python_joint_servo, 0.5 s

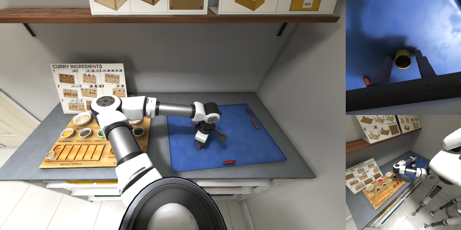R joints -41 93 98 131 93 83 -150, 574 -142 25, 0 1 -100, -87 49 0, 48. Torso joints 666. Base. Head 0 48. Camera 249 0 596, 67 0 -74, 0 -100 0
arm.servo_j([-0.721, 1.618, 1.707, 2.279, 1.627, 1.447, -2.614])
arm.gripper.move(0.048)
torso.move(0.666)
base.move(0.000, 0.000, 0.000)
head.move(0.000, 0.837)

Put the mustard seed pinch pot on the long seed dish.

arm.gripper.move(0.028)
head.move(-0.002, 0.837)
